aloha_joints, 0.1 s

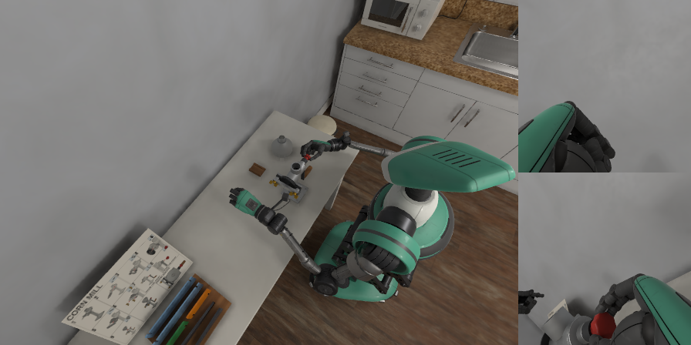R joints 4 35 -12 110 123 -32 -4, 467 -83 203, 0 100 0, 98 0 22, 25, tips 16 29 124, 24 67 125, 6 71 125, -10 43 56, -22 42 51. L joints 18 24 8 122 19 -41 19, 588 299 335, 85 -12 -52, -53 -15 -83, 0, tips 21 -44 80, 17 -48 124, 6 -44 75, -10 -40 66, -22 -39 59. Torso joints 299. Base. Camera 167 568 1257, 36 -36 -86, -80 -59 -9
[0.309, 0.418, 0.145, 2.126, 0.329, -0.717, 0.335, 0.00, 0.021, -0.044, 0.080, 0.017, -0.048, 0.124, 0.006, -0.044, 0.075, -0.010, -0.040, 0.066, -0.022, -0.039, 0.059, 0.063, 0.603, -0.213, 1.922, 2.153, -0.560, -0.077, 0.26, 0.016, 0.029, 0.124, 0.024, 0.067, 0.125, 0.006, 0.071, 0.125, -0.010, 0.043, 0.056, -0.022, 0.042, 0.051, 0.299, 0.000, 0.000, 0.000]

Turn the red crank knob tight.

[0.308, 0.417, 0.146, 2.127, 0.329, -0.716, 0.336, 0.00, 0.021, -0.044, 0.080, 0.017, -0.047, 0.125, 0.006, -0.043, 0.075, -0.010, -0.040, 0.067, -0.022, -0.038, 0.060, 0.187, 0.922, -0.426, 2.019, 2.057, -0.349, 0.476, 0.11, 0.017, 0.049, 0.117, 0.022, 0.055, 0.121, 0.006, 0.058, 0.121, -0.010, 0.043, 0.056, -0.022, 0.042, 0.051, 0.299, 0.000, 0.000, 0.000]
